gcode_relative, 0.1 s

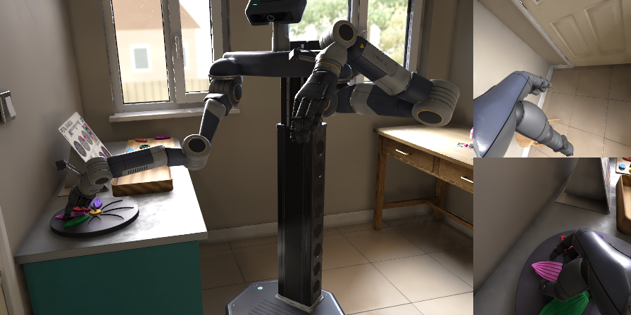R 630 -449 34, 45 -32 -84, -58 -81 0, 25, tips 14 19 124, 15 74 125, 7 44 63, -10 43 56, -22 41 51. L 394 298 343, 0 0 -100, -100 0 0, 96, tips 15 12 123, 21 -106 124, 4 -106 125, -13 -107 122, -28 -104 102. Base. Camera 1193 718 547, -75 -60 -28, -61 79 -4

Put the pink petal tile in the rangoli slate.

T1 G91 G1 X0.0 Y0.0 Z0.0 A0.0 B0.0 C0.0 S32.6
T1 M100 (thumb) 0.0 -2.0 0.0
T1 M100 (middle) -1.0 0.7 1.7
T1 M100 (ring) 0.0 2.7 2.5
